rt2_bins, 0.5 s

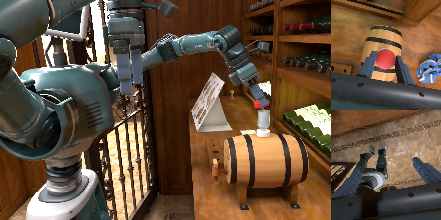R 286 -238 420, 0 0 -100, 0 -100 0, 110. L 609 30 306, 48 0 -88, 1 -100 0, 40. Base. Camera 398 -764 502, -9 96 -26, 100 8 -6

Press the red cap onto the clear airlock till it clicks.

0 128 128 128 128 128 128 0 132 129 116 126 129 128 186 128 128 128
